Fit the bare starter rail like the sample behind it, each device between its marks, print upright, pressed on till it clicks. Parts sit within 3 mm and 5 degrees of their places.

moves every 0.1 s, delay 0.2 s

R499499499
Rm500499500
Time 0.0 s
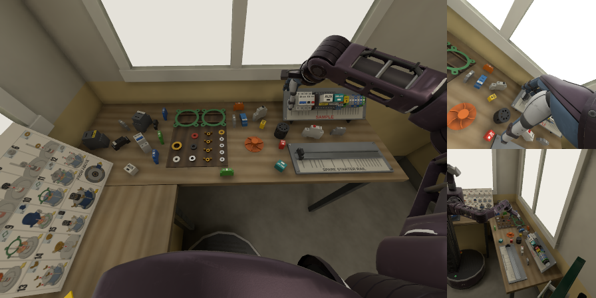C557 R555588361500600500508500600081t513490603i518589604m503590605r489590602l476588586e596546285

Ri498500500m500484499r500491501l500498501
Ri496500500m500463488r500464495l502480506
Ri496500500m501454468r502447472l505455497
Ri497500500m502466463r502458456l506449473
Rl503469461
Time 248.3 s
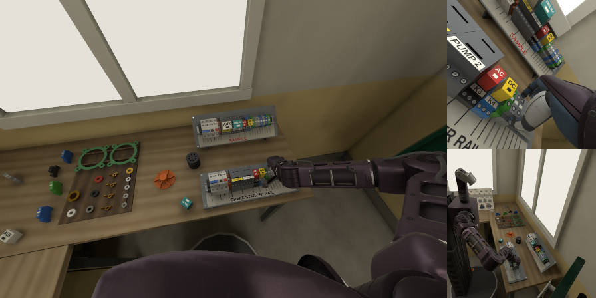C557 R550653323515599503484499599024t512512604i513560605m505538553r491536547l482535543e599570279

hold
R499498499
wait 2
R498499499t500512499i501488498
Rt500504500i500496500
R498499500t500499500i500501500
R498497500t500497500i500503500
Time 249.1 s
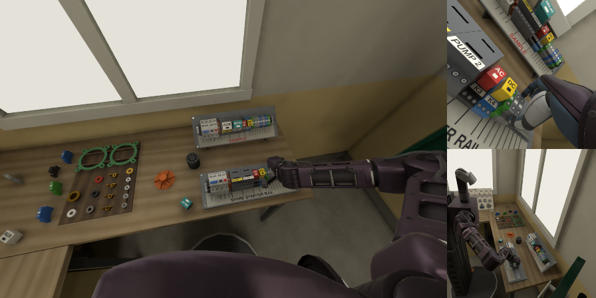C557 R550653323515599504483499599024t512513604i513561605m505538553r491536547l482535543e599570279

R498489500t501495500i501505500
R499479499t501487500i500515500m500499504r500499503l500499503
R499470499t501490500m500500505
R499465500t500495500m500500505r500498506l500498505
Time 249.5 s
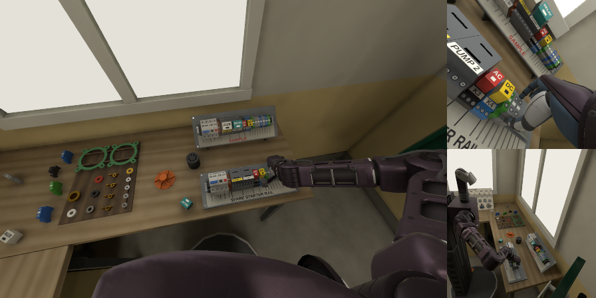C557 R549650323515599504483499599031t512508605i513565606m505538553r491536547l482535543e599569279

R499468500m500500505r500499503l500499502e507479497
R499475499t500501500m500499504l500500501
R499486499m500499503r500500502l501500501
R499494500r500499502
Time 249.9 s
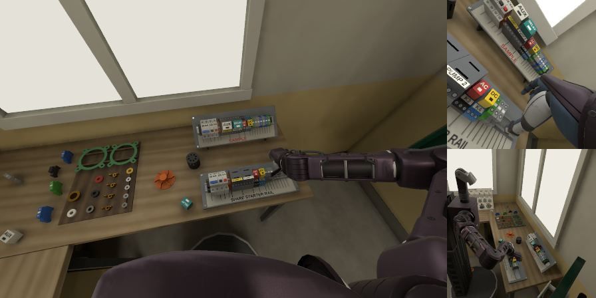C557 R549637323515599504483499599044t512501605i513577606m505537560r492534552l481533547e602562277

Rm500500501r500500502
Rr500500502l500500501
Rl500500501
Rl500500501 B500501502
Rl500500501 B499505508
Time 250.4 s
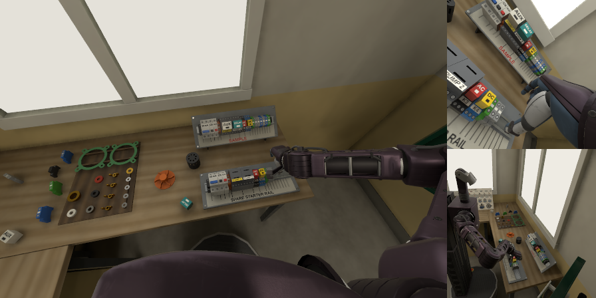C557 R549635323515599503484499599043t512501605i513577606m505536562r492534554l482533548e603560277

B499510518
B498516528
B497521536
B496525545
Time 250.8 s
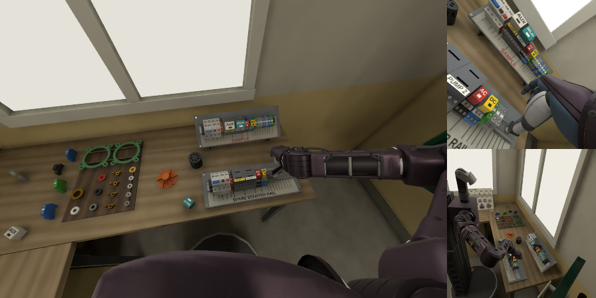C557 R549635323515599503484499599043t512501605i513577606m505537562r492534555l482533549e602560277

B495529553
B494533561
B494537565
B494539571
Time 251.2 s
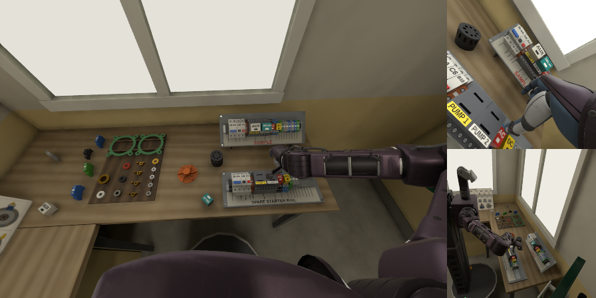C557 R549635323515599503483499599043t512501605i513577606m505537562r492534555l482533550e602560277

B493542577
R499499499 B492544580
B491546582
B491546583
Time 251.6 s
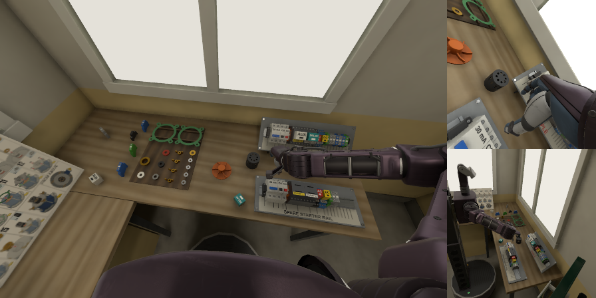C557 R549635323515599503484499599043t512501605i513577606m505537562r492534555l482533550e603560277

B491546583
B491545582
B492544580
B493542576
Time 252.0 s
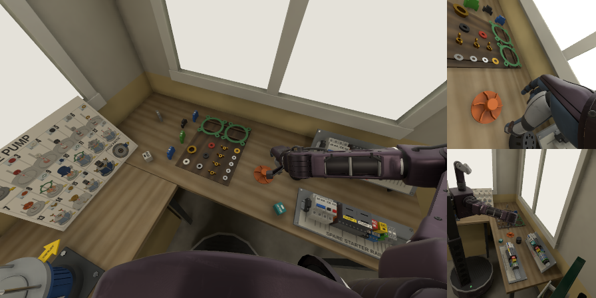C557 R549635323515599503483499599043t512501605i513577606m505537562r492534555l482533550e603560276

B493540572
B493537567
B494534560
B495529552
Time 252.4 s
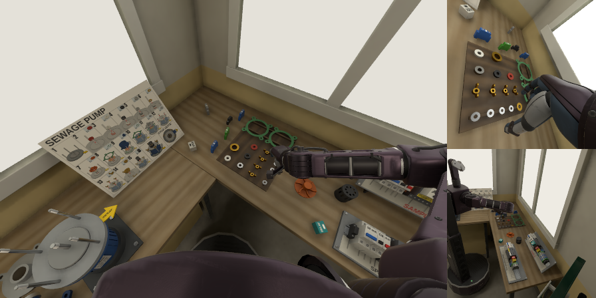C557 R550635323515599503484499599043t512501605i513577606m505537562r492534555l482533550e603560276

B496525545
B497520538
B498516528
B499510518
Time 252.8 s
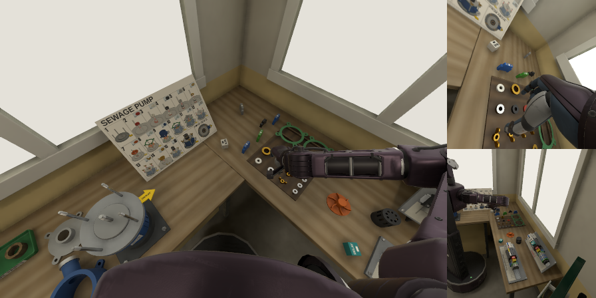C557 R550635323515599503484499599043t512501605i513577606m505537562r492534555l482533550e604560276

B500505509
hold
hold
hold
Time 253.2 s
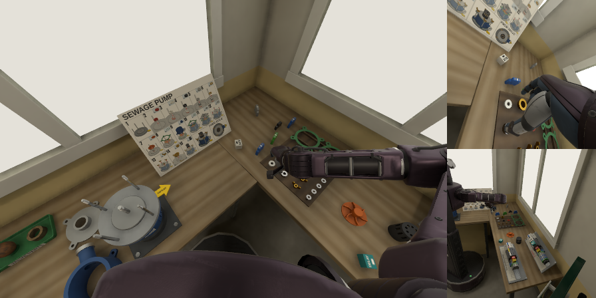C557 R550635323515599503484499599043t512501605i513577606m505537562r492534555l482533550e604560277

hold
R492501508
R486504517500500501500
R478507528499500502500
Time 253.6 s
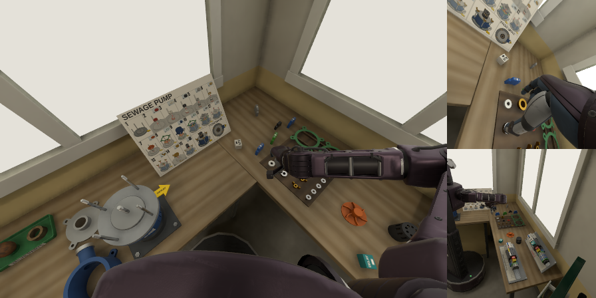C557 R549635323515599503484499599043t512501605i513577606m505537562r492534555l482533550e603560277

R473509535499501503500
R469510541499501504500e470505530
R467510542500501505500e465507530
R466510544500501505500
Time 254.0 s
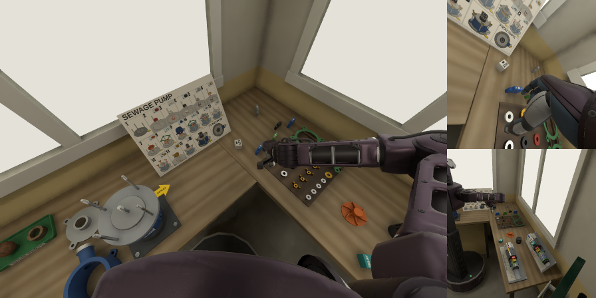C557 R542637333513599502484500599043t512501605i513577606m505537562r492534555l482533550e596562285

R466511543499501505500
R467511543499500505500
R469512541500500505500
R475517532501501504500
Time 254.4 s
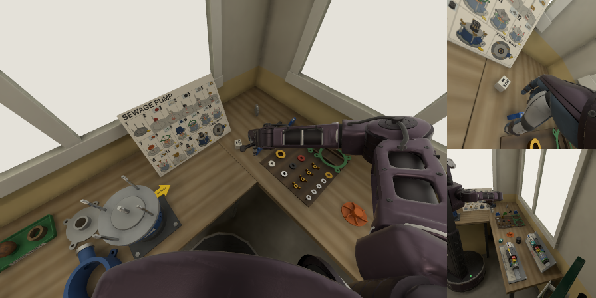C557 R529642350506600500485500599043t512501605i513577606m505537562r492534555l482533550e581565296

R483523522e470517508
R491524512501500501500
R496519505
R499511500
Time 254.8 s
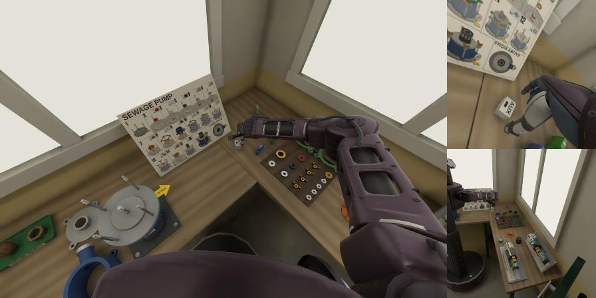C557 R519649363501600500486500599043t512501605i513577606m505537562r492534555l482533550e567571302

R499504499500500500500
hold
R499500499
hold
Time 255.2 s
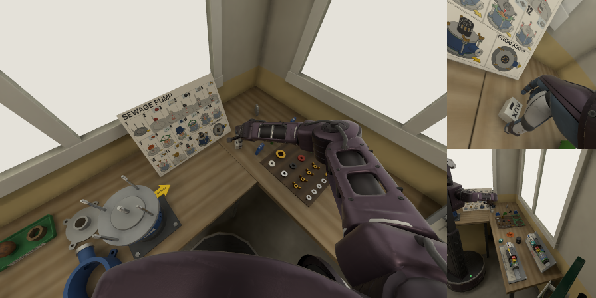C557 R518654365500600500486500599043t512501605i513577606m505537562r492534555l482533550e563574302

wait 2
R500506499
R500513499
R500514499
R499510499
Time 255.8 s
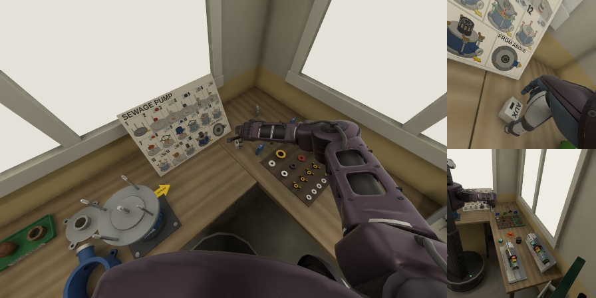C557 R518655365500600500486500599043t512501605i513577606m505537562r492534555l482533550e563575302

R499505499
R499502499
hold
hold
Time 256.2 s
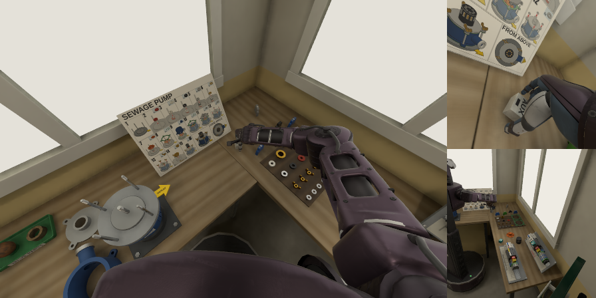C557 R518660365500600500486500599043t512501605i513577606m505537562r492534555l482533550e561578301

hold
Rt500511500i500489500
hold
Rt500510500i500490500
Rt500508500i500488500
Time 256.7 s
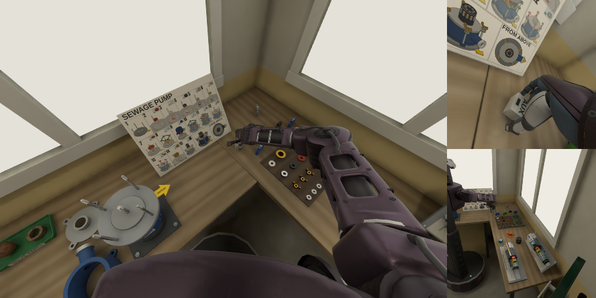C557 R518660365500600500486500599034t512507605i513571606m505537562r492534555l482533550e561579301

Rt500508500i500488500
Rt500508500i500493500
Rt501501499i501496498
Rt501506498i501491497m500500498r500500498l501500499
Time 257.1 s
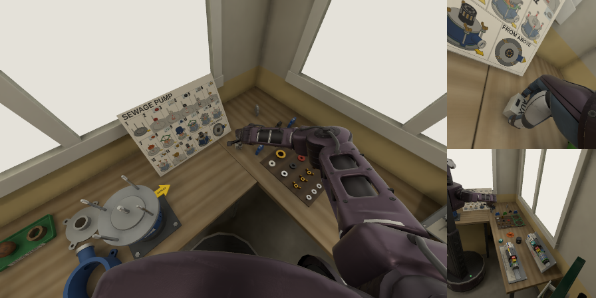C557 R518660365500600500486500599022t512514605i512561606m505537562r492534555l482533550e561579301

Rt501510498i501487497m500500497l501500498
Rt501512498i501489498r500500497
R499494499t501514498i502488498m500500497l501500498
R499485499r500500498l500500498
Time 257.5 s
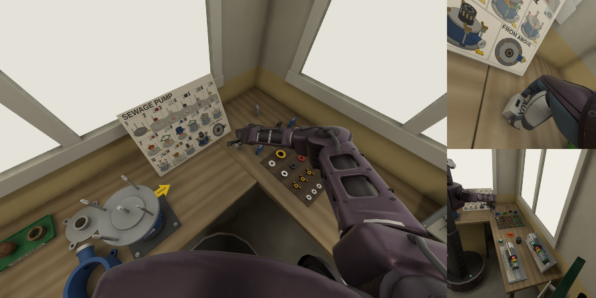C557 R518660365500600500486500599022t513513604i512559605m505537560r492534554l482533548e561579301

R500474496m500500497r500500498l500500498e513480502
R501467490
R502465484i501487497m500500497r500500498l500500498
R503465478500501500500
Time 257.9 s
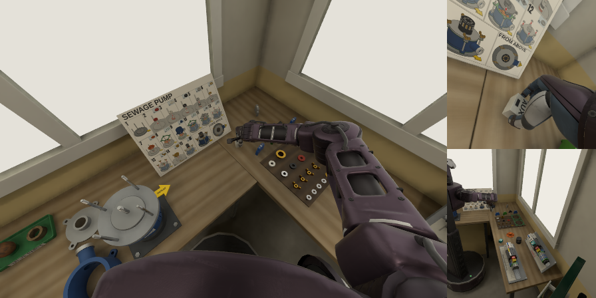C557 R518653364500600500486500599021t513514604i513560606m505537557r492533551l482533546e564575302

R503471477t500512498m500500498r500501498l500501498
R502480479
R501492484
R500504490t501512498m500501499r500501499l500501499e505500497
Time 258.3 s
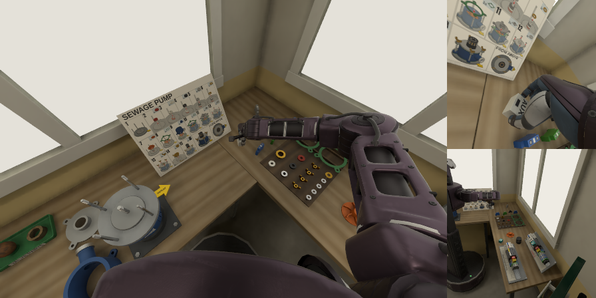C557 R520641356500600501487499599022t512514604i513560606m505537554r492534549l482534544e573567300

R500510495e500503499
hold
R499502498
Rr499501499
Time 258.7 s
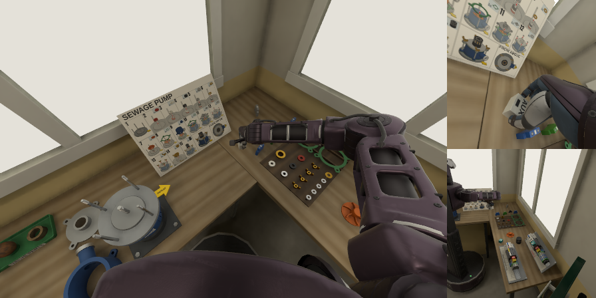C557 R520642353500600500487500599022t512514604i513560606m505538553r492535548l482535543e576567299

hold
hold
B497495495
B493487488
B487478479
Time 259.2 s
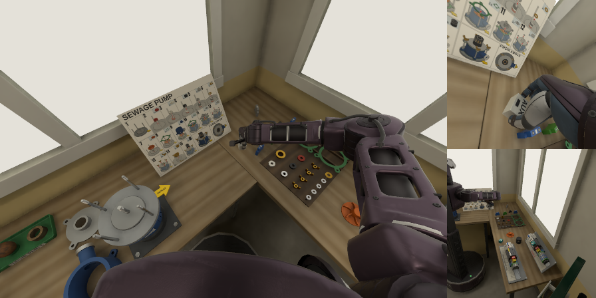C557 R520643352500600500487500599022t512514604i513560606m505538553r491536547l482535543e576567299

B481470470
B476462463
B472455456
B468450451
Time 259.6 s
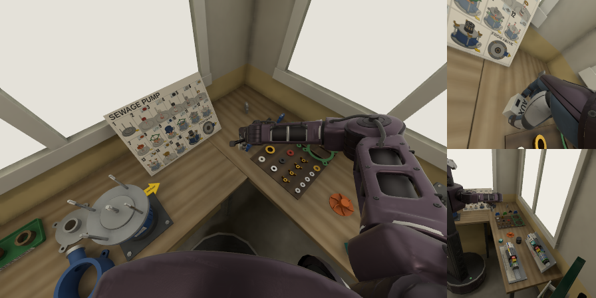C557 R521643352500600500487500599022t512514604i513560606m505538553r491536547l482535543e577567298

B465446446
B464444444
B462442442
B462443443
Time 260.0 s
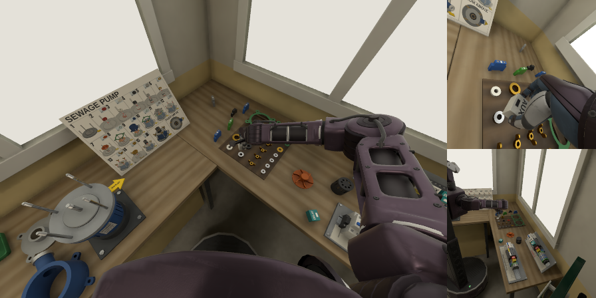C557 R520643352500600500487500599022t512514604i513560606m505538553r491536547l482535543e576567299

B463444444
B465446446
B468451451
B472457457
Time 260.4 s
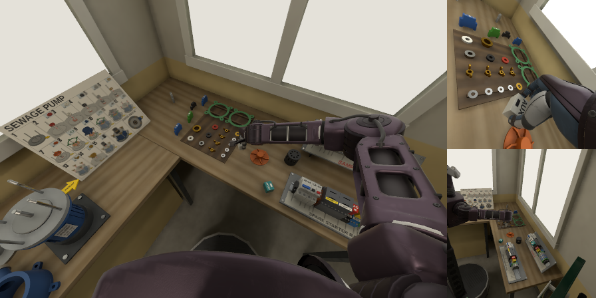C557 R520643352500600500487500599022t512514604i513560606m505538553r491536547l482535543e575567299

B477463463
B482470471
B487478479
B493488488
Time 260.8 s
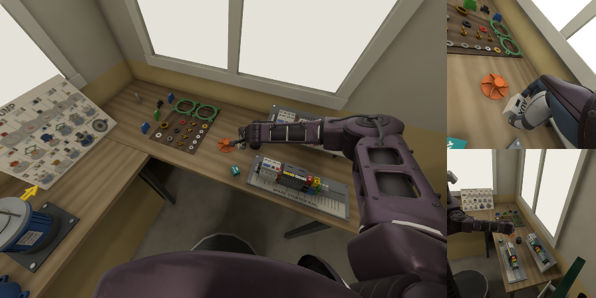C557 R519642353500600500487500599022t512514604i513560606m505538553r491536547l482535543e575567300

hold
hold
hold
hold
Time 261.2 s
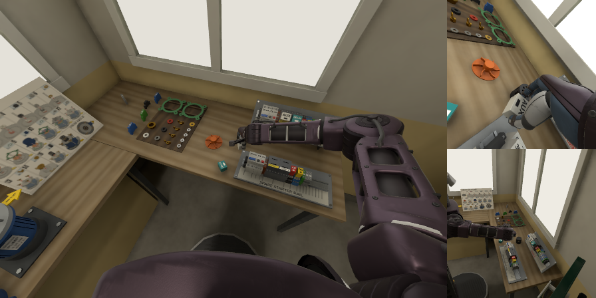C557 R519642353500600500487500599022t512514604i513560606m505538553r491536547l482535543e574567300

hold
hold
hold
hold
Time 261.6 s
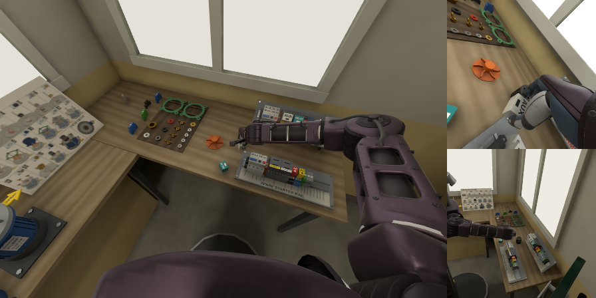C557 R520643352500600500487500599022t512514604i513560606m505538553r491536547l482535543e576567299

R502491497500498500500
R506483494500495500500
R513482490500490500500
R517487486500485500500
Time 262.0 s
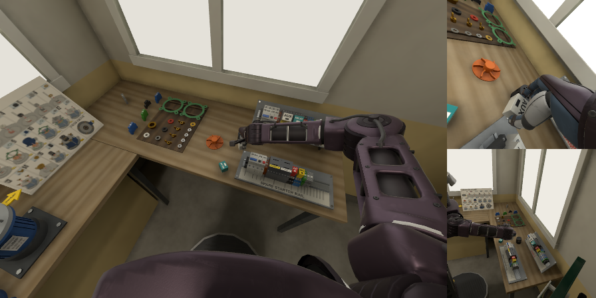C557 R521642352500600500486500599022t512514604i513560606m505538553r491536547l482535543e577566299

R519491485500481500500
R519494485500480500500
R519495485500480500500e518481488
R518496485500480500500
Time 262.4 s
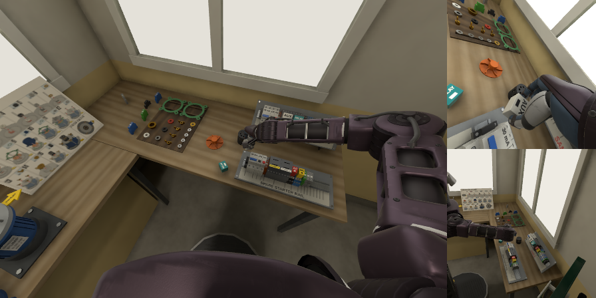C557 R527636348500600500468500595022t512514604i513560606m505538553r491536547l482535543e585560294

R518496486500480500500e513480490
R517496486500480500500e511482491
R514496488500482500500
R512496489499484500500e499479500
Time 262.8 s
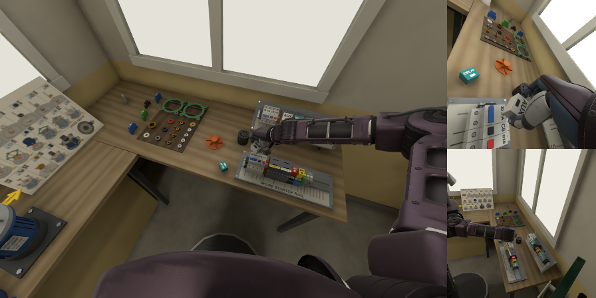C557 R535635342500600500443500582022t512514604i513560606m505538553r491536547l482535543e592553290

R511497491500486500500e495478503
R512497492500488500500
R512496492501488500500
R510498489499487500500
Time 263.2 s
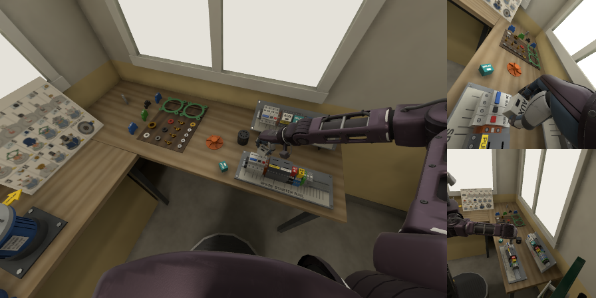C557 R540634338499600500426500567022t512514604i513560606m505538553r491536547l482535543e593545289

R514497488500485500500
R517496486500483500500
R517496486500483500500
R516497486500485500500
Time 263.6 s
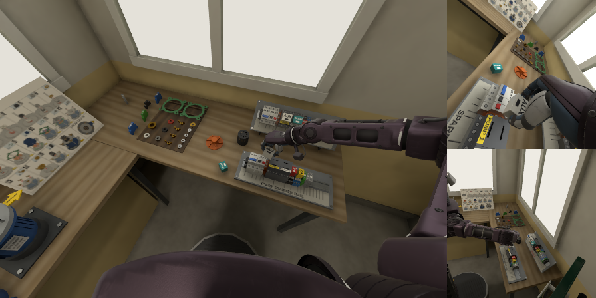C557 R545633334499600500415500553022t512514604i513560606m505538553r491536547l482535543e600552281

R511502491500490500500
R505507495500494500500
R500508498500497499500
R499506500
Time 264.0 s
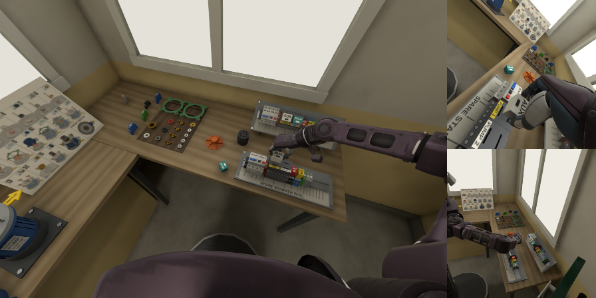C557 R552633330499600500407499536022t512514604i513560606m505538553r491536547l482535543e605557274

R499503500
hold
R499500499
hold
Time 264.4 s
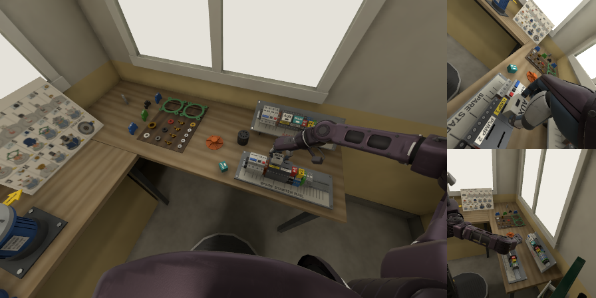C557 R553635329500600500406500533022t512514604i513560606m505538553r491536547l482535543e604559275

hold
R498503499
R498505499500499500500
R499505500
R499503500
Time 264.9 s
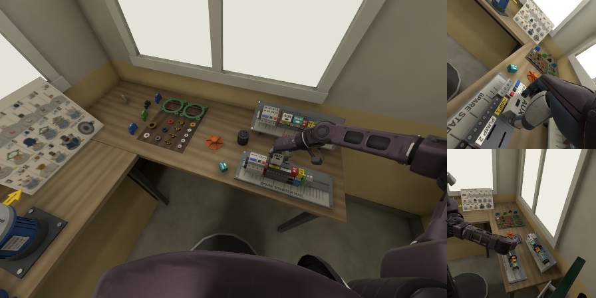C557 R552636329500600500406500533022t512514604i513560606m505538553r491536547l482535543e604559275

R499503499
R499504499
R499504499
R499504500
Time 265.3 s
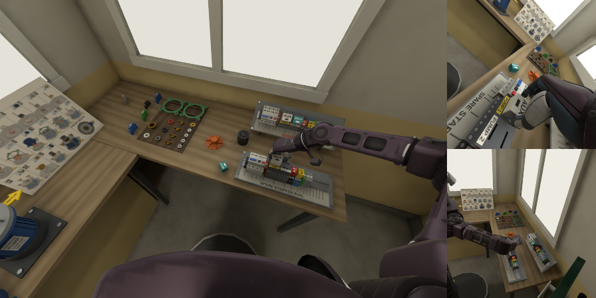C557 R552638329499600499405500532022t512514604i513560606m505538553r491536547l482535543e604560275

hold
R499501499
hold
hold
R499503499t502522495i503479493r500500501l500500501
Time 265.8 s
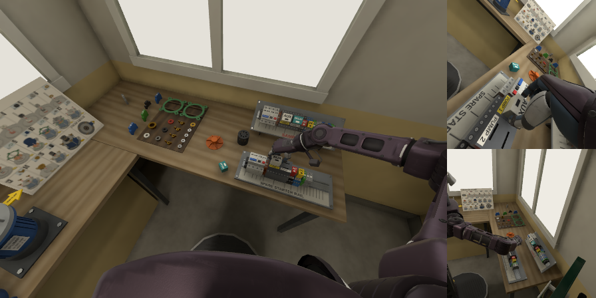C557 R552639329499600500405500532022t512514604i513559606m505538553r491536547l482535543e603561276

R499506499t503533489i505469486m500500501e499500502
R499508500t503536488i505467485
R500509500m500500499r500501499
R500510499t503535488m500500499l501500499
R500512499
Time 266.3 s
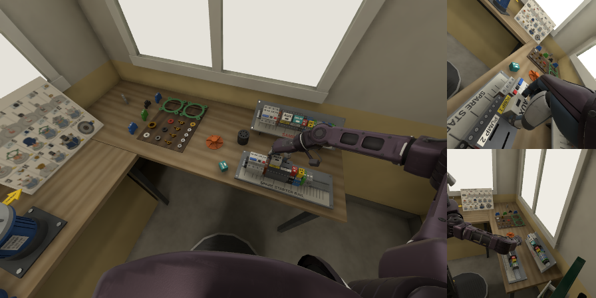C557 R552639330499600500405499532021t513514604i513558605m505538554r491536548l481535543e603560277

Ri505467485
hold
hold
hold
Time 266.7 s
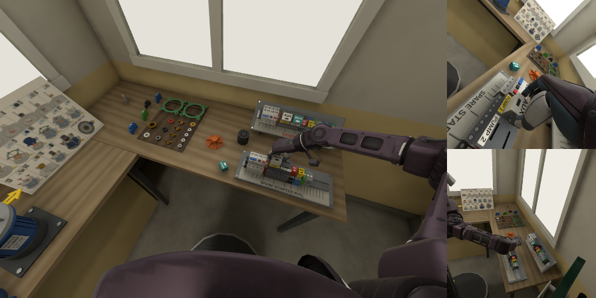C557 R553640330500600500405499533021t512514604i513558605m505538553r491536547l482535543e603561278

R500507500
R500504499
R500501499
R500499499
R499499500
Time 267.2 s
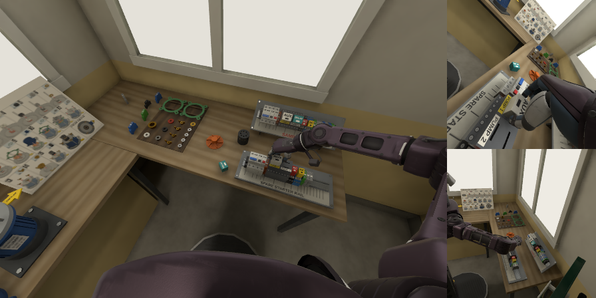C557 R552639330500600500405500532021t512514604i512558605m505538553r491536547l482535543e603560277

R499498500
hold
hold
R499499499t503527493i505474490
R499500499t501510499i502491498
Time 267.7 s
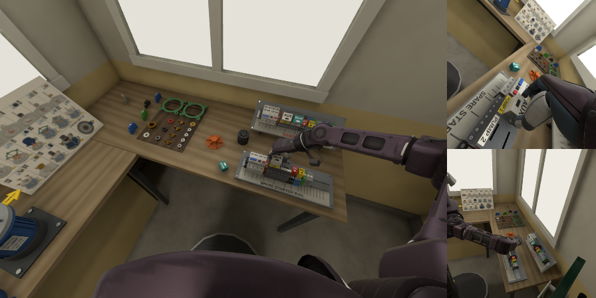C557 R552639329500600499405500532021t512514604i512558605m505538553r491536547l482535543e603560276

R499499499t500499500i500501500
R499497499t500497500i500503500
R499488499t500496500i500505500
R497478500t500489500i500515500m500499504r500498502l500499503
R490472500500499500500t501492500i501513500m500498506r500499503
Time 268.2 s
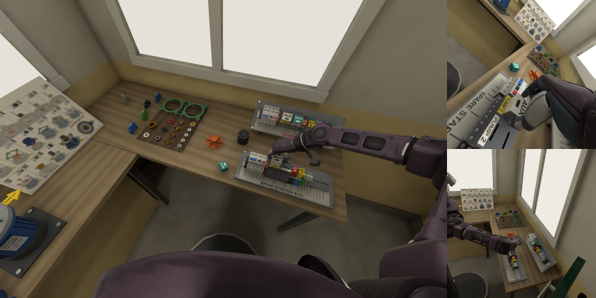C557 R552638329499600499405500532026t512511604i512561605m505538553r491536547l482535543e603560276

R481473501500496500500t501496500i501508500m500499506r500498505l500499505e497484506
R469485502500492500500t500501500i500501500m500500505l500499502e489490516
R459499503500487500500t500502500m500501504r500500502l500500501e480500526
R454511503500484500500t500501500r500500502l500500501
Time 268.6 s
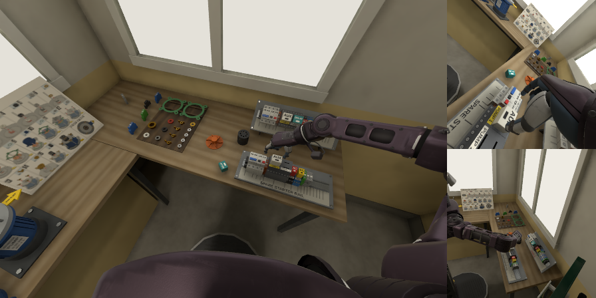C557 R547628330499600500404499529039t512503604i513574605m505536559r491534551l482534547e604555276

R454516503500481500500
R456518503500480500500r500500502
R458518502500480500500r500500502l501500501
R457518502501481500500l501500501e463517525
